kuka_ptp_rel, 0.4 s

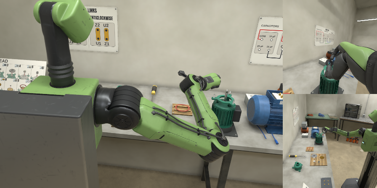R joints 14 57 112 -74 89, 569 -506 257, 67 -20 -71, 28 -82 50, 12, tips 18 27 107, 17 65 108, 6 44 66, -10 41 59. Torso joints 687. Base. Camera -546 -270 767, 89 8 -46, 10 -100 2

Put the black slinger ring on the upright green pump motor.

PTP_REL {A1 11.86, A2 -3.15, A3 -12.80, A4 -4.96, A5 -10.04}
GRIP(0.0)
SET_middle({middle_x 0.0, middle_y 0.0, middle_z 0.9})
SET_base({forward 0.0, left 0.0, turn_left 0.05})
